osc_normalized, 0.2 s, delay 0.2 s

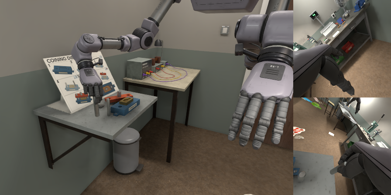R 530 -288 125, 1 4 -100, 27 96 4, 8, tips 14 35 124, 21 55 124, 5 61 126, -12 42 56, -28 40 51. L 550 275 233, 0 0 -100, -100 0 0, 96, tips 15 12 123, 26 -105 124, 5 -106 125, -16 -106 122, -40 -102 103. Base. Camera 943 313 417, -73 -58 -36, -63 77 4

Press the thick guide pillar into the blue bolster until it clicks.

[-0.299, -0.054, 0.085, 0.015, -0.005, 0.005, 1.00, 0.000, 0.000, 0.000, 0.000, 0.000, 0.000, 0.000, 0.000, 0.000, 0.000, 0.000, 0.000, 0.000, 0.000, 0.000, 0.000, 0.000, 0.000, 0.000, 0.000, 0.000, -1.00, 0.000, 0.000, 0.000, 0.000, 0.000, 0.000, 0.000, 0.000, 0.000, 0.000, 0.000, 0.000, 0.000, 0.000, 0.000, 0.000, 0.000, 0.000]
